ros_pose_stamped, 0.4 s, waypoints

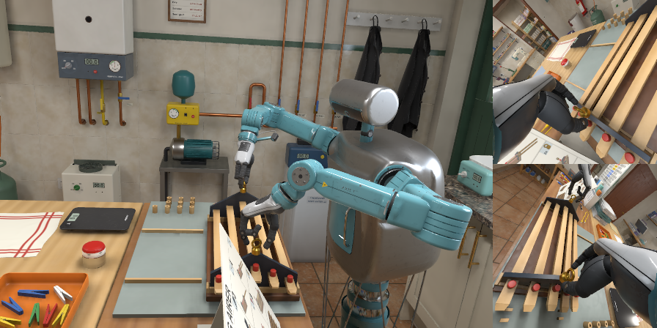R 467 -96 1032, 0 0 -100, 48 88 0, 20, tips 15 23 124, 15 71 125, 6 43 74. L 499 304 1030, 0 0 -100, -90 44 1, 21, tips 15 -22 124, 15 -72 125, 6 -44 74. Base. Camera 699 1169 1516, -18 -93 -31, -98 17 6
right_pose: {position: {x: 0.4666, y: -0.0964, z: 1.0322}, orientation: {x: -0.247, y: -0.969, z: -0.001, w: 0.002}}
right_gripper: {position: 0.0196}
right_thumb: {thumb_x: 0.0149, thumb_y: 0.0226, thumb_z: 0.1242}
right_index: {index_x: 0.0151, index_y: 0.0711, index_z: 0.1250}
right_middle: {middle_x: 0.0063, middle_y: 0.0432, middle_z: 0.0743}
left_pose: {position: {x: 0.4990, y: 0.3044, z: 1.0300}, orientation: {x: 0.528, y: -0.849, z: -0.003, w: 0.001}}
left_gripper: {position: 0.0207}
left_thumb: {thumb_x: 0.0153, thumb_y: -0.0221, thumb_z: 0.1238}
left_index: {index_x: 0.0152, index_y: -0.0717, index_z: 0.1251}
left_middle: {middle_x: 0.0063, middle_y: -0.0438, middle_z: 0.0740}
base: {forward: 0.0000, left: 0.0000, turn_left: 0.000}

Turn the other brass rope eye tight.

right_pose: {position: {x: 0.4670, y: -0.0952, z: 1.0317}, orientation: {x: 0.173, y: -0.985, z: -0.002, w: 0.002}}
right_gripper: {position: 0.0198}
right_thumb: {thumb_x: 0.0150, thumb_y: 0.0224, thumb_z: 0.1242}
right_index: {index_x: 0.0150, index_y: 0.0712, index_z: 0.1250}
right_middle: {middle_x: 0.0062, middle_y: 0.0432, middle_z: 0.0738}
left_pose: {position: {x: 0.4993, y: 0.3035, z: 1.0306}, orientation: {x: 0.830, y: -0.558, z: 0.000, w: 0.000}}
left_gripper: {position: 0.0204}
left_thumb: {thumb_x: 0.0152, thumb_y: -0.0223, thumb_z: 0.1239}
left_index: {index_x: 0.0151, index_y: -0.0720, index_z: 0.1251}
left_middle: {middle_x: 0.0062, middle_y: -0.0439, middle_z: 0.0737}
